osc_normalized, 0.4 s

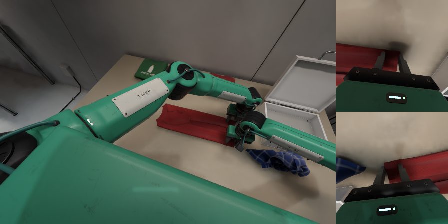R 480 -198 816, 1 0 -100, -1 100 0, 38. L 611 -191 816, 1 0 -100, 1 -100 0, 38. Base. Head 20 55. Camera 121 23 1468, 54 20 -82, 34 -94 0

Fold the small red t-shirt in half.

[-0.002, 0.012, 0.003, 0.002, -0.004, 0.000, 0.49, 0.004, 0.008, -0.002, -0.006, 0.011, 0.000, 0.49, 0.000, 0.000, 0.000, 0.000, 0.000]
